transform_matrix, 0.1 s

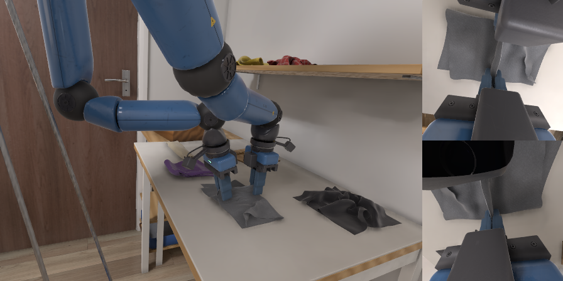R 554 69 29, 0 0 -100, -3 100 0, 6. L 449 68 31, 28 0 -96, 3 -100 1, 11. Base. Camera 134 -460 336, 43 87 -25, 90 -42 8
right matrix: -0.999 -0.032 -0.001 0.554 -0.032 0.999 0.003 0.069 0.001 0.003 -1.000 0.029; gripper: 0.006
left matrix: 0.961 0.033 0.276 0.449 0.035 -0.999 -0.001 0.068 0.276 0.011 -0.961 0.031; gripper: 0.011
base: 0.000 0.000 0.000

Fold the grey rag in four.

right matrix: -0.999 -0.032 -0.001 0.554 -0.032 0.999 0.003 0.069 0.001 0.003 -1.000 0.030; gripper: 0.002
left matrix: 0.960 0.034 0.277 0.449 0.035 -0.999 -0.001 0.068 0.276 0.011 -0.961 0.032; gripper: 0.005
